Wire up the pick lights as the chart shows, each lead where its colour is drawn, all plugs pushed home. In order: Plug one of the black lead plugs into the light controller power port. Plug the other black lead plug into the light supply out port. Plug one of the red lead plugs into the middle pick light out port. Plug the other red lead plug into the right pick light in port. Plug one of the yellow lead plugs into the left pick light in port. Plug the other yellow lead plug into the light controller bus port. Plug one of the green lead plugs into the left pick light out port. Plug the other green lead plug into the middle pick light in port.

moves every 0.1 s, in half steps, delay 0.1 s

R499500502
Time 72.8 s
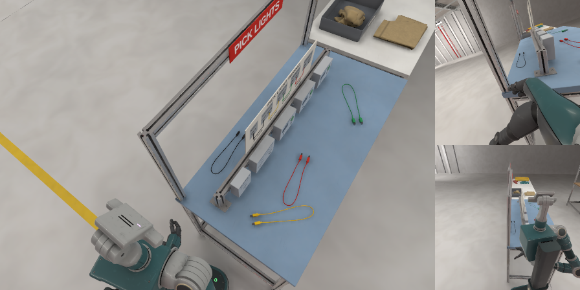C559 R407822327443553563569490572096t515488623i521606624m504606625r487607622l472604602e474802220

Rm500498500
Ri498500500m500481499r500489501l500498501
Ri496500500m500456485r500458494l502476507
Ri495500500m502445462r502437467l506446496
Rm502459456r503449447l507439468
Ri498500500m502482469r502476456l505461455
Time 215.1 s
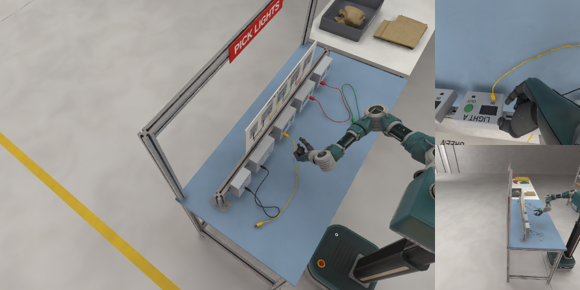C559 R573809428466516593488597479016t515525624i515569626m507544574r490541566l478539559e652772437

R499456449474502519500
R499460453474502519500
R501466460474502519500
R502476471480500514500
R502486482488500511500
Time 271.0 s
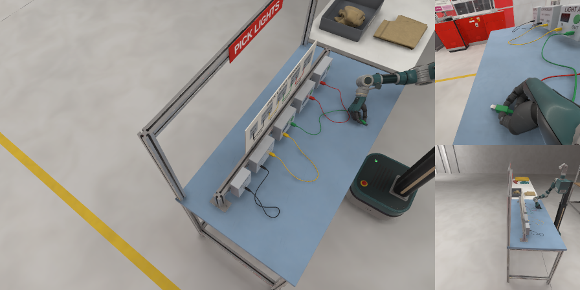C559 R672846482537572441415500448001t518535622i517559623m507544571r490540563l479539557e755813532

Rt499507498i500493498m500500497r500500497l500500498
R503498499t499505499i500494499m500500497r500500497l500500498
R503490499t500508497i501492497m500500497l500500498
R501478498t500506498i501494498m500500497r500501497l500501498
R499458497t500504499i500496499m500500497l500501498
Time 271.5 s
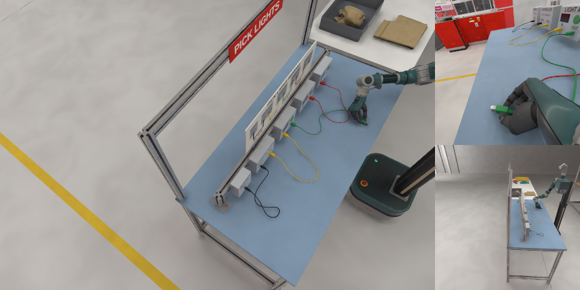C559 R672845483537572441415500448001t517535623i516559624m507544567r490540559l479539554e755813532

R499438496m500500497
R497424497502498505500m500501498r499501499l500501499
R494418498507494511500t500505499i501495498l500501499
R490428499513490517500t500507499i501493498r500501499
R484442499519486524500t501509497i502491497r500502499
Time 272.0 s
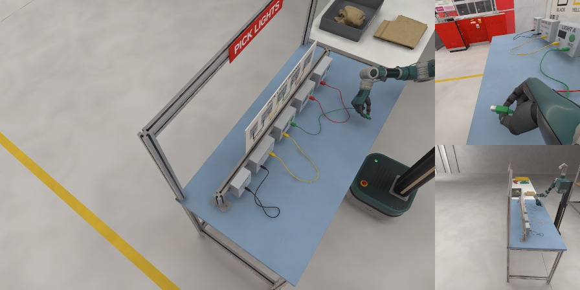C559 R671827483534576444416497445002t516534623i516559624m507545563r490542557l478541551e752809537

R478456497521484526500t501507498i501493498
R475466498520482528500t500504499i500496499
R475472500522482529500i500496499
R475470500522482529500t500505499i501495499
R475470498522482527500
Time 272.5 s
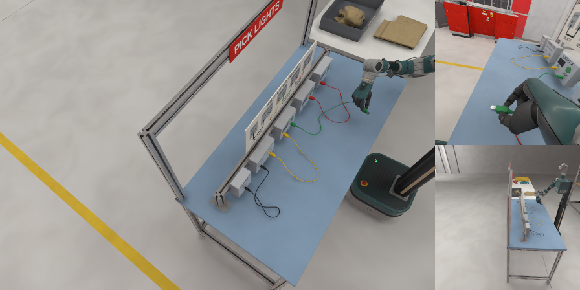C559 R664817484520592465428489432002t516535623i516559624m507545563r490543556l478541551e743804541

R475472498522482527500
R475472498522482527500i501493498
R475472500523482525500
R475474500523480525500
R475476498523480525500t501507498
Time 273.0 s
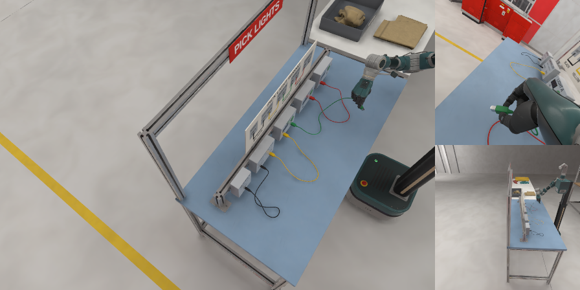C559 R657810485500599487443489418002t516535624i516559625m507545563r490543556l478541551e735798543

R475480498523480525500
R477486498524480523500
R477494500524480523500
R477500500524478523500
R477502500524478523500
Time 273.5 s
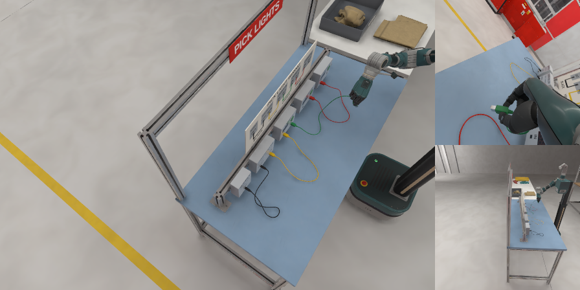C559 R649806487479597507461498408002t517535624i516559625m507545563r490543556l478541551e729792545

R475504500524478523500
R475504500524478521500
R476504502524478521500
R477504500524478521500
R477504500525478519500
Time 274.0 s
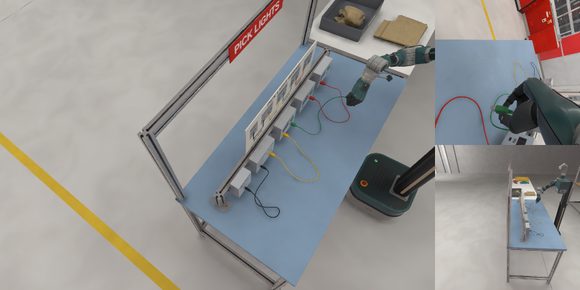C559 R641807488457588521480513403002t517535624i516559625m507545563r490543556l478541551e726788546

R475504500525478519500
R476504502525478519500
R476504502525478519500
R475504504527476520500
R476504502527476520500
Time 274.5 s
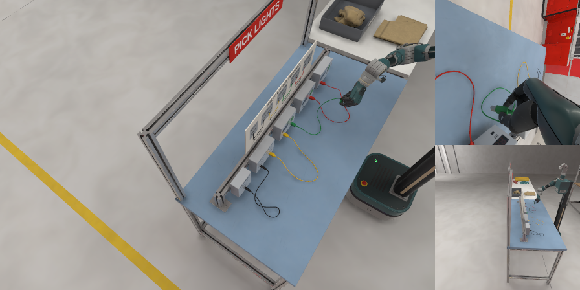C559 R634808489437572529496534406002t517535624i516559625m507545563r490543556l478541551e723785547

R476506502526478517500
R475506504526478517500
R475508504526476517500
R475514504528476516500
R475520504528478516500
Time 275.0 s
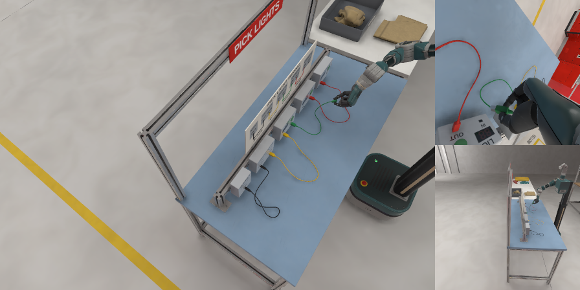C559 R626809491420553528508556418002t517535624i516559625m507545563r490543556l478541551e721781548

R473526503528478518500
R475532504528478516500
R475532506526478515500
R473532505526476515500
R475532506529476514500
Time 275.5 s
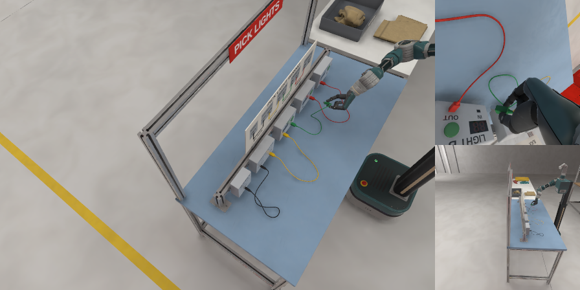C559 R619816492408533522512577437002t517535624i516559625m507545563r490543556l478541551e720781547

R475530506529478514500
R473530505529478514500
R473530505529478514500
R475530506529478514500
R475532506529478514500t501506499
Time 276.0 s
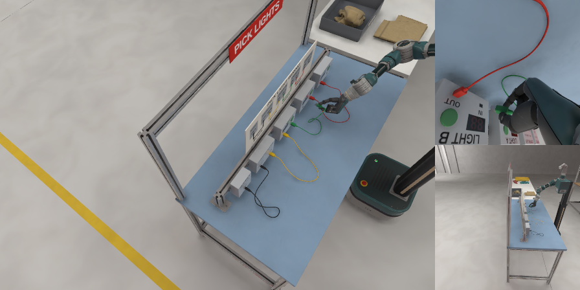C559 R611824494402516508511592463002t517535624i516559625m507545563r490543556l478541551e717780545

R475532506529478514500
R473530505530478512500
R475528506530478512500t501508497i501491497
R479526505530480512500t501507498i501492498
R488522504522484510500t500506498i500493498
